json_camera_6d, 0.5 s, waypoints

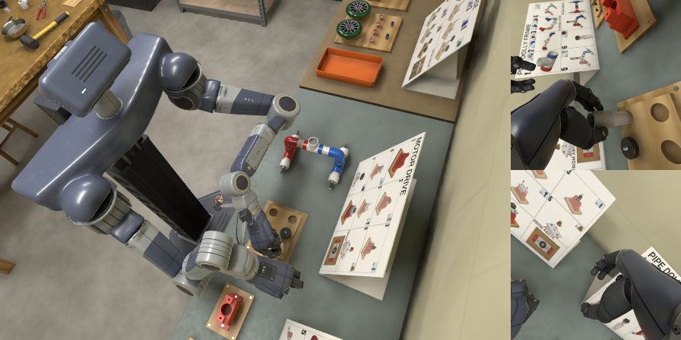R 63 272 832, 16 48 86, 95 17 -27, 50, tips 15 14 124, 24 79 125, 6 79 125, -10 41 66, -21 39 59. L 60 221 996, 63 38 67, 2 -88 48, 26, tips 15 -24 124, 24 -64 125, 6 -65 125, -10 -40 60, -21 -40 55. Base. Camera 1072, -16 -47 -87
{"right": {"position": [0.063, 0.272, 0.832], "rotation": [0.278, -0.863, 0.423, 0.947, 0.172, -0.273], "gripper": 0.050, "thumb": [0.015, 0.014, 0.124], "index": [0.024, 0.079, 0.125], "middle": [0.006, 0.079, 0.125], "ring": [-0.010, 0.041, 0.066], "little": [-0.021, 0.039, 0.059]}, "left": {"position": [0.060, 0.221, 0.996], "rotation": [-0.773, 0.287, 0.566, 0.023, -0.879, 0.476], "gripper": 0.026, "thumb": [0.015, -0.024, 0.124], "index": [0.024, -0.064, 0.125], "middle": [0.006, -0.065, 0.125], "ring": [-0.010, -0.040, 0.060], "little": [-0.021, -0.040, 0.055]}, "base": [0.000, 0.000, 0.000]}

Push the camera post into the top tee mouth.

{"right": {"position": [0.063, 0.272, 0.832], "rotation": [0.278, -0.862, 0.423, 0.947, 0.172, -0.273], "gripper": 0.050, "thumb": [0.016, 0.013, 0.124], "index": [0.024, 0.079, 0.125], "middle": [0.007, 0.080, 0.125], "ring": [-0.010, 0.041, 0.066], "little": [-0.021, 0.039, 0.059]}, "left": {"position": [0.059, 0.199, 0.972], "rotation": [-0.773, 0.287, 0.566, 0.023, -0.879, 0.477], "gripper": 0.011, "thumb": [0.017, -0.053, 0.115], "index": [0.022, -0.051, 0.121], "middle": [0.006, -0.050, 0.119], "ring": [-0.010, -0.042, 0.056], "little": [-0.021, -0.041, 0.051]}, "base": [0.000, 0.000, 0.000]}
